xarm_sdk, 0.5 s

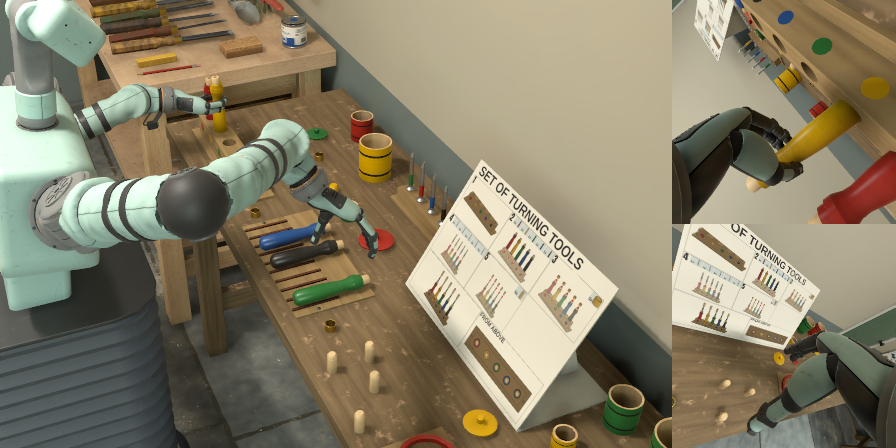R 463 -323 265, 0 0 -100, 78 -63 0, 81, tips 13 -10 103, 18 89 104, 3 90 105. L 482 486 143, 85 51 -16, -51 86 0, 18, tips 12 -23 104, 20 -54 106, 5 -53 105. Base. Camera -9 -1397 1146, 32 75 -58, 92 -39 0
right.set_servo_cartesian([463.1, -322.6, 265.5, -179.8, -0.1, 51.0])
right.set_gripper_position(850)
right.move_thumb(12.6, -10.3, 103.3)
right.move_index(17.8, 89.0, 104.3)
right.move_middle(3.4, 89.6, 105.3)
left.set_servo_cartesian([482.2, 486.2, 143.1, 179.6, 80.7, -149.5])
left.set_gripper_position(195)
left.move_thumb(12.2, -22.7, 104.2)
left.move_index(19.9, -54.5, 105.5)
left.move_middle(5.2, -53.1, 105.4)
base.move(0.0, 0.0, 0.0)

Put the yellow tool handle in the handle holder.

right.set_servo_cartesian([462.9, -322.5, 265.6, -179.8, -0.1, 51.0])
left.set_servo_cartesian([482.6, 486.4, 125.5, 179.5, 80.6, -149.6])
left.set_gripper_position(42)
left.move_thumb(13.2, -38.7, 99.3)
left.move_index(18.8, -46.1, 103.2)
left.move_middle(5.1, -44.7, 102.1)
base.move(-0.1, -0.1, 0.0)
